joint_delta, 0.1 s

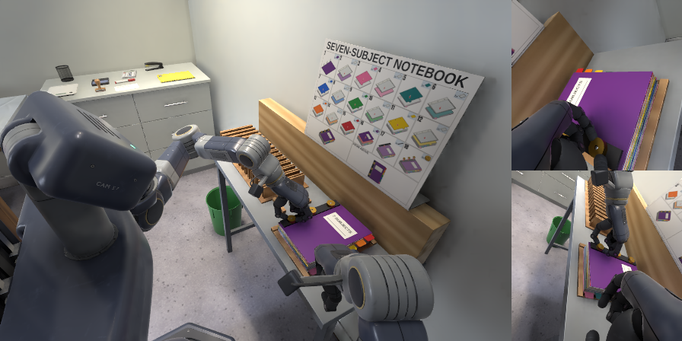R joints 53 84 -43 113 104 -99 1, 369 -147 115, 0 0 -100, 46 89 0, 19, tips 17 24 106, 17 70 108, 6 44 74, -10 41 66, -21 39 60. L joints 44 94 -71 109 84 -74 26, 455 76 45, 0 1 -100, -76 65 1, 9, tips 19 -29 107, 18 -64 108, 6 -44 66, -9 -40 59, -21 -40 53. Torso joints 337. Base. Camera 133 -320 594, 37 71 -60, 88 -47 -1

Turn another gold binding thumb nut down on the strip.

R500502501499502499501499t500500500i500500500m500500500l500500500 L492450529421628483180491t500487494i503516491m500500497r500499498l500499498 T499 B500500500
